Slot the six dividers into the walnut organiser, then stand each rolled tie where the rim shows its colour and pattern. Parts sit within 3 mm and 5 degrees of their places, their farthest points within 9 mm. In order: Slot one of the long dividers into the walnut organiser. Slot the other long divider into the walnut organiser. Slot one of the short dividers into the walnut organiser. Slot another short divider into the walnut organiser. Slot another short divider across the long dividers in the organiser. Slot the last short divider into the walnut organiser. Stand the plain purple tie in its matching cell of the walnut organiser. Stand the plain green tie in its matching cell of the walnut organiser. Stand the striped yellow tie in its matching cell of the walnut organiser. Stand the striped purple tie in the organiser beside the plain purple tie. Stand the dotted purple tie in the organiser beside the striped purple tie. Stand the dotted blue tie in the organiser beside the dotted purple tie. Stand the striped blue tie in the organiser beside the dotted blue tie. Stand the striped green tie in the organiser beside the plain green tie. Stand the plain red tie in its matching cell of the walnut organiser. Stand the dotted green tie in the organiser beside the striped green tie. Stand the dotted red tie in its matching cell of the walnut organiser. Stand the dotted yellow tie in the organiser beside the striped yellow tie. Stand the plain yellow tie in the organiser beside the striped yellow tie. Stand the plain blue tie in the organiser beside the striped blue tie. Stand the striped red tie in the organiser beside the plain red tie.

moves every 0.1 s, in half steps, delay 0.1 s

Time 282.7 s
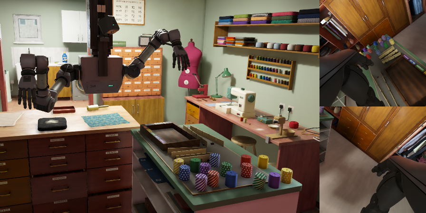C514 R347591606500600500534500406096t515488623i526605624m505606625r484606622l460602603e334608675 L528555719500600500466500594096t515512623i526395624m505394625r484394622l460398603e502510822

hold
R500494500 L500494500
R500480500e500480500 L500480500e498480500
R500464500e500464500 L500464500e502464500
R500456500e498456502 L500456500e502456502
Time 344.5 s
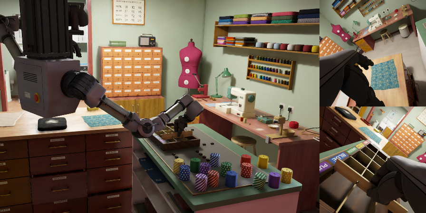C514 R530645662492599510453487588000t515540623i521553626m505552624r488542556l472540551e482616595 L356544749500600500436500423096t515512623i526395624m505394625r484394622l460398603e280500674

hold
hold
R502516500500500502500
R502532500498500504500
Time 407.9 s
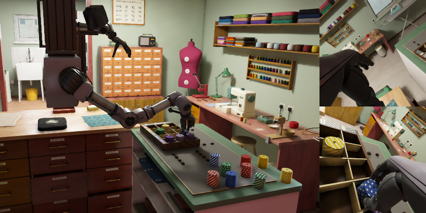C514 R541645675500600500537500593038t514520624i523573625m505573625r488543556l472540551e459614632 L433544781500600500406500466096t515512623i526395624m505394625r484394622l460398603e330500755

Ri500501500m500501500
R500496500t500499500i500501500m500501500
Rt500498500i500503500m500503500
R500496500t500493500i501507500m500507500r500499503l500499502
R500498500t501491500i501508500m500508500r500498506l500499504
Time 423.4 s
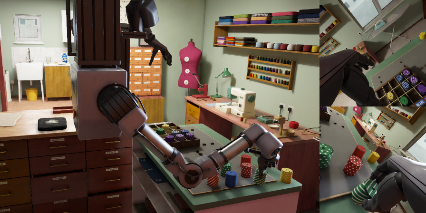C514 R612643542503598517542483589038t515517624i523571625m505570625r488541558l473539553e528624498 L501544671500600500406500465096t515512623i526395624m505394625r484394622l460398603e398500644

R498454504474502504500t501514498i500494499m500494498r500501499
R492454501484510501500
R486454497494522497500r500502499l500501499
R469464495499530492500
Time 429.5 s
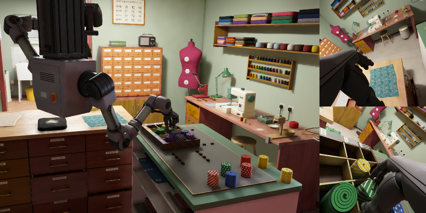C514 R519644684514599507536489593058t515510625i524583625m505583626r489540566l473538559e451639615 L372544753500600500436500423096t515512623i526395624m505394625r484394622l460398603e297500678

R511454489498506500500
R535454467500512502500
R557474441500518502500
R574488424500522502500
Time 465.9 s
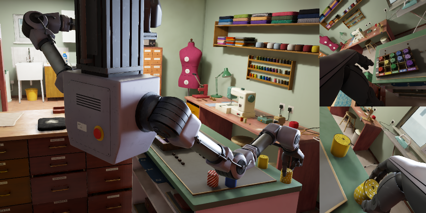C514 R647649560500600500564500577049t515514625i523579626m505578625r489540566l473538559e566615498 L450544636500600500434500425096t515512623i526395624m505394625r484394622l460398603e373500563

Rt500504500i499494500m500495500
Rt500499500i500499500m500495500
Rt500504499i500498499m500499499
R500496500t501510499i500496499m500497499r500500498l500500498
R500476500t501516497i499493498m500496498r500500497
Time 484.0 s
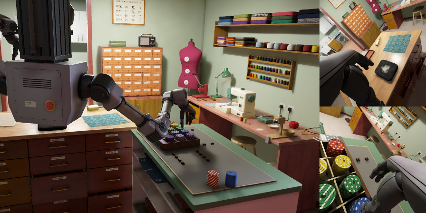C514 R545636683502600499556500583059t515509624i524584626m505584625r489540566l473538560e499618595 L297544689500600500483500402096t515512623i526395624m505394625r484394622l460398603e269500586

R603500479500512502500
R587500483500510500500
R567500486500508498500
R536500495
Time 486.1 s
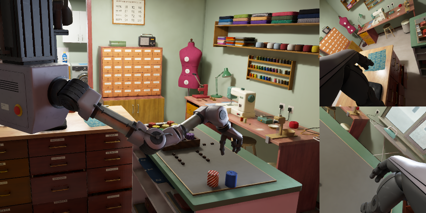C514 R585635573500600499589500545059t515509624i524584626m505584625r489540566l473538560e495607530 L338544691500600500445500416096t515512623i526395624m505394625r484394622l460398603e271499607

B482505456
B487503469
B494501484
hold
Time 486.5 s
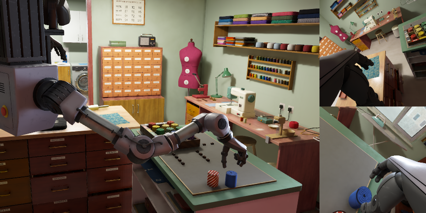C514 R581635543500600499594500535059t515509624i524584626m505584625r489540566l473538560e485607508 L349544689500600500436500423096t515512623i526395624m505394625r484394622l460398603e273499614

hold
hold
hold
R500522502
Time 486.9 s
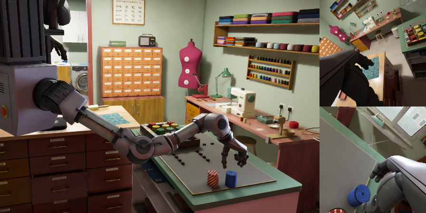C514 R581635543500600499594500535059t515509624i524584626m505584625r489540566l473538560e484607507 L350544689500600500436500423096t515512623i526395624m505394625r484394622l460398603e274500615

R500544504502500500500t500502500i500499500m500498500
R498558502t500505500i500496500m500495500
R500552500
R500536500t500504500i500495500m500495500
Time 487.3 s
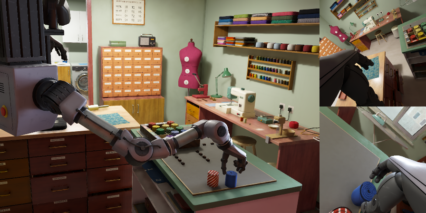C514 R581644543500600500594500535054t515512625i524582626m505581625r489540566l473538560e483610508 L350544689500600500436500424096t515512623i526395624m505394625r484394622l460398603e274500615

R500514502t500504500i500495500m500495500
R500502500t500504500i500495500m500495500
Rt500504500i499494500m500495500
Rt500504500i499494500m500495500
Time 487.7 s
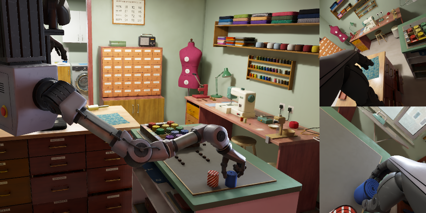C514 R581647543500600500594500535044t515516625i523576626m505575625r489540566l473538560e482611508 L350544689500600500436500424096t515512623i526395624m505394625r484394622l460398603e274500615

Rt500500499i500499500m500499500
Rt501506499i500498499m500498499l500500499
Rt501513498i500496499m500496498r500500497l500500497
R500500502t501516498i499493499m500494498
Rr500500497
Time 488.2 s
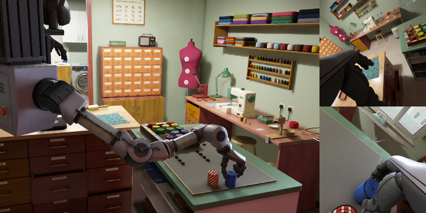C514 R581647543500600500594500535041t515517624i523574625m505573625r489540565l473538559e482611508 L350544689500600500436500424096t515512623i526395624m505394625r484394622l460398603e274500615

Ri499491498m500492498r500500497l500500498
Rl500500498
Rr500500497l500500498
Rt501514498r500501497l500500498
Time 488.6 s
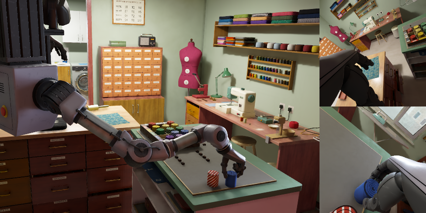C514 R581647544500600500594500535038t515519624i523572625m505572625r489540561l473538556e482611508 L350544689500600500436500424096t515512623i526395624m505394625r484394622l460398603e274500615

R500484500
R500458500t501514497i500494499r500501498l500501498
R497430508500498500500
R488414523500492500500r500501498l500501498
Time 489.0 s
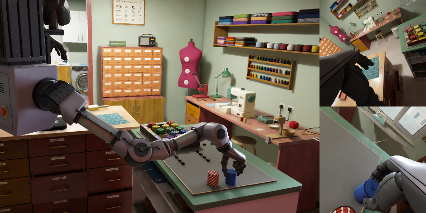C514 R581644544500600500594500534037t515520624i523572625m505572625r488541558l473538553e483610508 L350544689500600500436500424096t515512623i526395624m505394625r484394622l460398603e274500615

R474422546500486500500
R458448572500484502500
R447474591500482502500i500493499r500501499l500501499
R444490595500482500500
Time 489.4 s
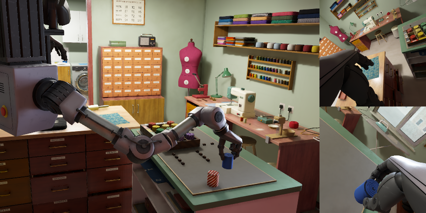C514 R577630550501600500591499541036t515520624i523572625m505572625r488542556l473539552e484608510 L350544689500600500436500424096t515512623i526395624m505394625r484394622l460398603e274500615

R446498593500482500500
R444500597500480502500
R444500599500480502500
R446500597500480500500
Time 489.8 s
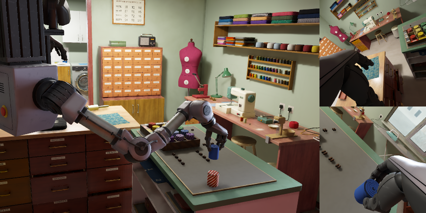C514 R565628570500600500585500552036t515520624i523572625m505572625r488543555l472540551e480614522 L350544689500600500436500424096t515512623i526395624m505394625r484394622l460398603e274500615

R446500595502480500500
R446498595502480500500
R444500597500478502500
R446500595500478502500
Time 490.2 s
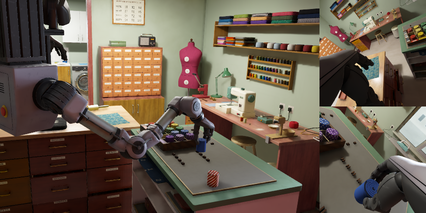C514 R554628590500600500577499564036t515520624i523572625m505572625r488543555l472540551e474617537 L350544689500600500436500424096t515512623i526395624m505394625r484394622l460398603e274500615

R444500595500478500500
R444500595500480500500
R446498595500480500500
R446498595500480500500
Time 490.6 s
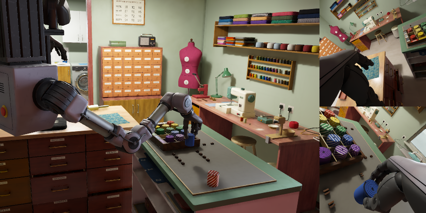C514 R540628613500600500564500576036t515521624i523572625m505572625r488543555l472540551e467616552 L350544689500600500436500424096t515512623i526395624m505394625r484394622l460398603e274500615

R444498595500480500500
R444500595502482500500
R444498599502482500500
R446500597500482500500
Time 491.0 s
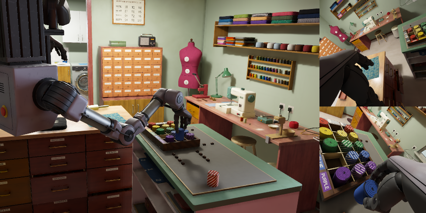C514 R529627633500600500553500585036t515521624i523572625m505572625r488543555l472540551e460612566 L350544689500600500436500424096t515512623i526395624m505394625r484394622l460398603e274500615

R446500595500482500500
R444502595502482500500
R449508585502486500500
R461516565500490500500
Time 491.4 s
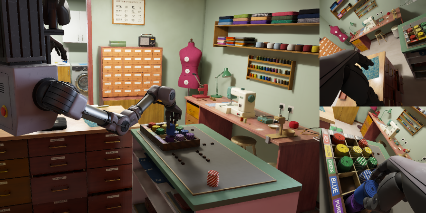C514 R519628650500600500543500590036t515521624i523572625m505571625r488543555l472540551e453604578 L350544689500600500436500424096t515512623i526395624m505394625r484394622l460398603e274500615

R477518538
R490512519
hold
hold
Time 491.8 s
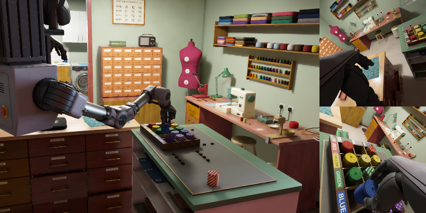C514 R511631663500600500537500593036t515521624i523572625m505571625r488543555l472540551e450599582 L350544689500600500436500424096t515512623i526395624m505394625r484394622l460398603e274500615

hold
R502518498
R502538498
R500556498500498500500
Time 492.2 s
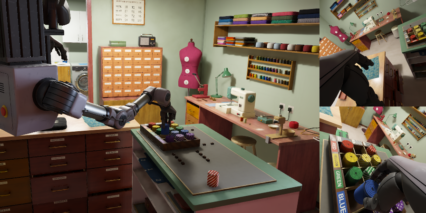C514 R512633662500600500537500593036t515521624i523572625m505571625r488543555l472540551e450600582 L350544689500600500436500424096t515512623i526395624m505394625r484394622l460398603e274500615

R500556500
R500546500
R500530500t501509499i500495499m500496499
R502514500t500503500i500498500m500498500
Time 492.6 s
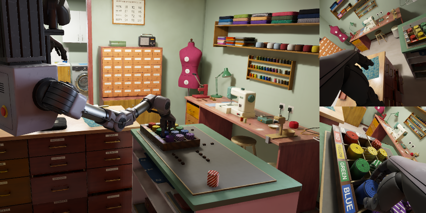C514 R511643662500600500536500593036t515521624i523572625m505571625r488543555l472540551e450602581 L350544689500600500436500424096t515512623i526395624m505394625r484394622l460398603e274500615

R500506500t500499500i500501500m500501500
R500502500
Ri500501500m500501500
R500500498t500500499i500501500m500501500
Rt500498500i500503500m500503500
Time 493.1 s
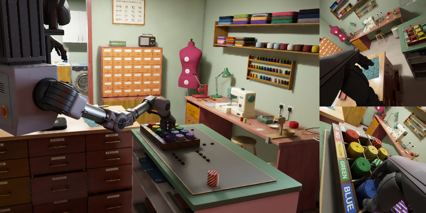C514 R512645662500600500537500593040t515518624i523573625m505573625r488543555l472540551e450603581 L350544689500600500436500424096t515512623i526395624m505394625r484394622l460398603e274500615

R500500500t500494500i501508500m500508500r500499503l500499502
Rt500491501i501511500m500512500r500499505l501498505
R500498500t500494500i501508500m500508500r500499505l501498506
Ri500503500m500503500r500499506l500499505
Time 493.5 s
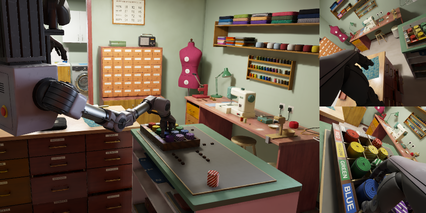C514 R512645662500600500537500593057t514511624i524583625m505583625r488542559l473538554e450603581 L350544689500600500436500424096t515512623i526395624m505394625r484394622l460398603e274500615

Rr500499505l500500504
R500496500i500499500r500499505
R502474498
R505454490
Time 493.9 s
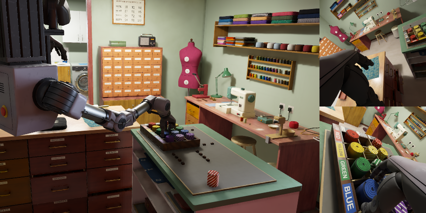C514 R511644662500600500537500593059t514510624i524584625m505584625r489540565l473538559e450603581 L350544689500600500436500424096t515512623i526395624m505394625r484394622l460398603e274500615

R519454458500498500500
R532472425500496500500
R540488402500496500500
R542496400500496502500
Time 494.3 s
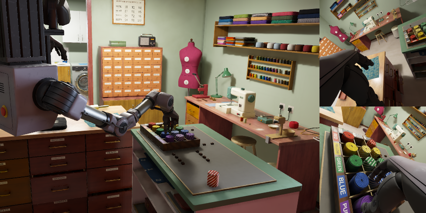C514 R516636652500600501535499594059t514510624i524584625m505584625r489540566l473538559e452607577 L350544689500600500436500424096t515512623i526395624m505394625r484394622l460398603e274500615

R542500400498494502500
R542502402498494500500
R542502402500496500500
R540502402500496500500
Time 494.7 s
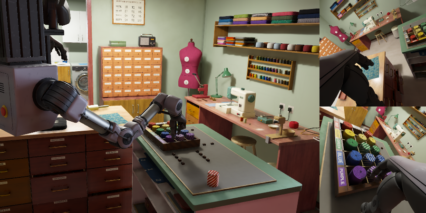C514 R525636631500600501532499595059t514510624i524584625m505584625r489540566l473538559e459616563 L350544689500600500436500424096t515512623i526395624m505394625r484394622l460398603e273500615

R542500400500494500500
R542500402500494502500
R544500400498494502500
R542500404
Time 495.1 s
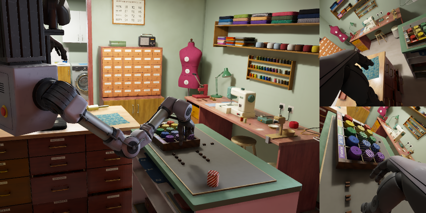C514 R534636610500600501528499596059t514510624i524584625m505584625r489540566l473538559e468620546 L350544689500600500436500424096t515512623i526395624m505394625r484394622l460398603e273500615

R540500402500496500500
R542502400500494500500
R542502402500494500500
R542500402500496500500
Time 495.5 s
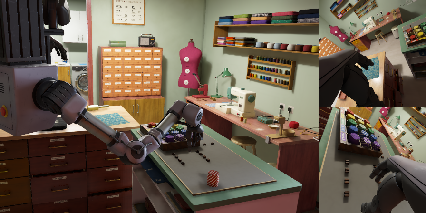C514 R542636589500600500524500597059t514510624i524584625m505584625r489540566l473538559e476618526 L350544689500600500436500424096t515512623i526395624m505394625r484394622l460398603e273500615

R540500402500496500500
R542500400500496500500
R542500400500496502500
R542500400500496500500
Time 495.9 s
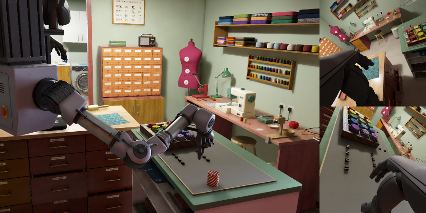C514 R551636569500600500521500598059t514510624i524584625m505584625r489540566l473538559e481612507 L350544689500600500436500424096t515512623i526395624m505394625r484394622l460398603e273500615

R540500402500496500500
R538502406500496500500
R534508421500496500500
R524516446
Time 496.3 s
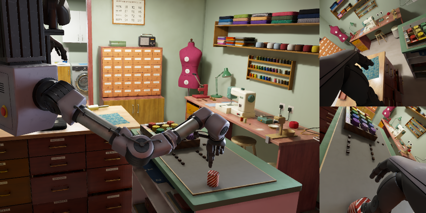C514 R559636549500600500518500598059t514510624i524584625m505584625r489540566l473538559e484603494 L350544689500600500436500424096t515512623i526395624m505394625r484394622l460398603e273500615

R512514471
hold
hold
hold
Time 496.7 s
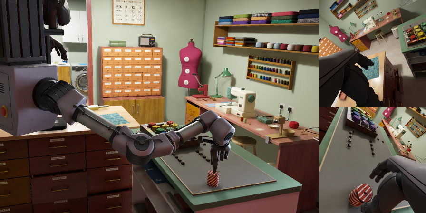C514 R562638543500600501517499598059t514510624i524584625m505584625r489540566l473538559e485601492 L350544689500600500436500424096t515512623i526395624m505394625r484394622l460398603e274500615

R500518500
R500534500498500500500t501503500i500498500m500499500
R498544500t501506500i500495500m500495500
R498538502
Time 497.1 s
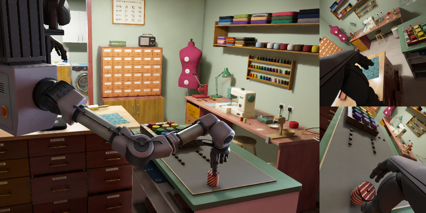C514 R562642543500600500518500598058t515510624i524583625m505584625r489540566l473538559e485602493 L350544689500600500436500424096t515512623i526395624m505394625r484394622l460398603e274500615

R498526500t500505500i500495500m500495500
R500512500t500504500i500495500m500495500
Ri500495500m500495500
Rt500503500i500495500m500495500
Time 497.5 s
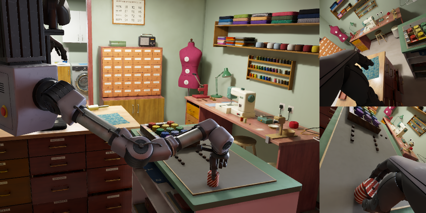C514 R561647543500600500517500598045t515517624i523577625m505577625r489540566l473538559e484604494 L350544689500600500436500424096t515512623i526395624m505394625r484394622l460398603e274500615

Rt500499500i500499500m500500501
Rt500506500i500498500m500499500r500500499
R500496500t501512498i500496499m500496498r500500497l500500497
R500476500t501515498i500494499m500494498
R500452502r500500497
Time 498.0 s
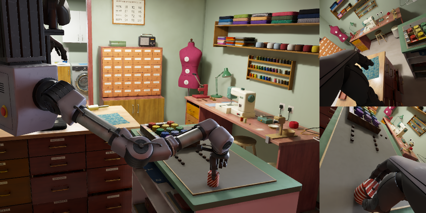C514 R561647543500600500517500598043t515517624i523575626m505575626r489540566l473538559e484604494 L350544689500600500436500424096t515512623i526395624m505394625r484394622l460398603e274500615

R499428512500508500500t501514498i499491499m500492499r500500497l500500498
R494416529500518500500l500500498
R489430555500524500500m500492498r500500497l500500498
R485456580500528500500l500501498
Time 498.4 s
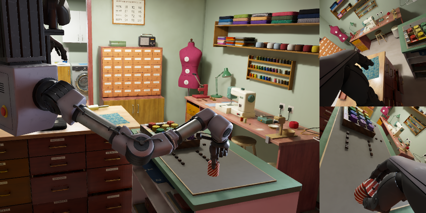C514 R561634546500600499523501597038t515520624i523573626m505573625r489540561l473538555e485601491 L350544689500600500436500424096t515512623i526395624m505394625r484394622l460398603e274500615

R480480596500532500500r500501497l500501498
R480492600500532500500
R480500600502530500500m500495499r500501498l500501498
R480500600502528500500
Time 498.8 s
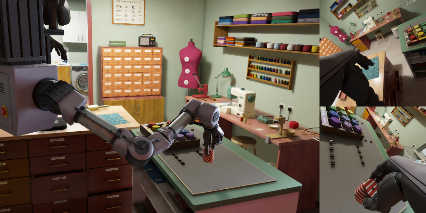C514 R557628564500600499544501590037t515520624i523573625m505572625r488541558l473539553e484608503 L350544689500600500436500424096t515512623i526395624m505394625r484394622l460398603e274500615

R483500584500524500500r500501498
R487498561498516498500
R493500535498508498500
hold
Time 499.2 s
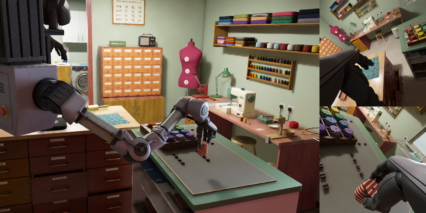C514 R554627582500600500559500581037t515521624i523573626m505573625r488542556l472540551e480614522 L350544689500600500436500424096t515512623i526395624m505394625r484394622l460398603e274499615

hold
hold
hold
hold
B502502501
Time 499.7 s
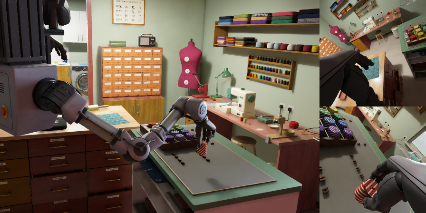C514 R553628583500600499559500581037t515521624i523573626m505573625r488542556l472540551e479615524 L350544689500600500436500424096t515512623i526395624m505394625r484394622l460398603e274500615

B506508504
B512517509
B519526514
B525533518
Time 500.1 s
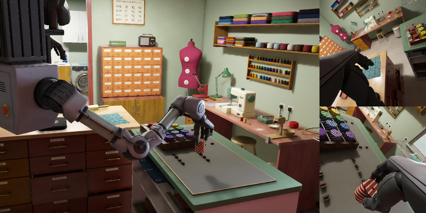C514 R552628589500600499558500581037t515521624i523573626m505573625r488542556l472540551e478615529 L347544693500600500437500423096t515512623i526395624m505394625r484394622l460398603e272500617

B531541522
B535547525
B538552528
B539555530
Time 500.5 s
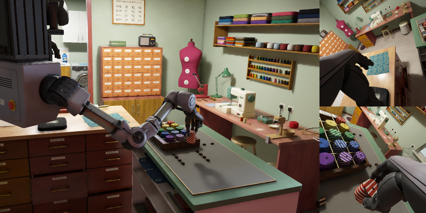C514 R544628620500600499553500585037t515521624i523573626m505573625r488542556l472540551e474615556 L333544711500600500441500419096t515512623i526395624m505394625r484394622l460398603e263500631

B541557530
B541556530
B540555529
B537552528
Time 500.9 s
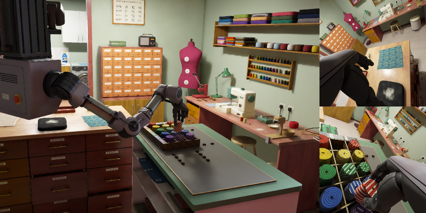C514 R527628669501600499545500589037t515521624i523573626m505573625r488542556l472540551e465615593 L309544739500600500449500414096t515512623i526395624m505394625r484394622l460398603e248500650

B535548526
B530541523
B525534519
B519526514
